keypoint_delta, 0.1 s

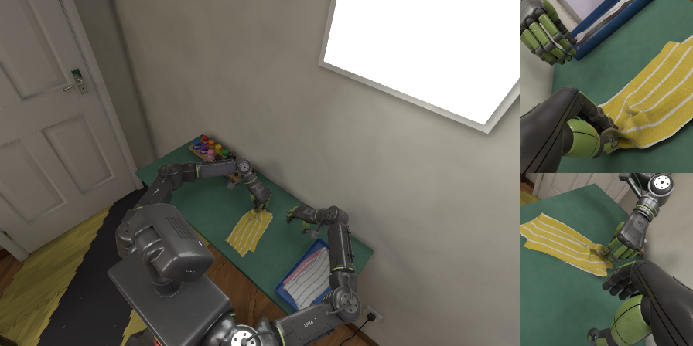R 198 986 651, -11 99 10, -74 -14 66, 58, tips 14 10 125, 21 83 125, 4 83 126, -13 83 121, -28 85 110. L 43 1041 780, 1 100 0, -80 0 60, 0, tips 15 -38 126, 23 -52 126, 4 -54 127, -13 -47 122, -28 -49 109. Base. Camera 1076, 3 72 69, 100 -5 0

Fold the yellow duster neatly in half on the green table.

R500500500503501497497499503t500500500i501500500m500500500r501499500l500500500 L496505501501500500501500500t502475490i497514494m501507496r500500500l500500500 B500500500
